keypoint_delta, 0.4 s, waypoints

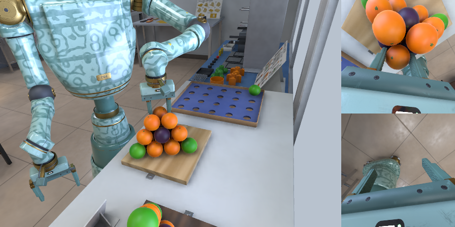R -437 618 516, 0 100 0, -87 0 -50, 110. L -64 411 658, 0 100 1, -99 0 -15, 53. Base. Camera 1385, -3 53 85, 100 6 0

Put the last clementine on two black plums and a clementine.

R500500500 L500500500486501497515501502 B500500500
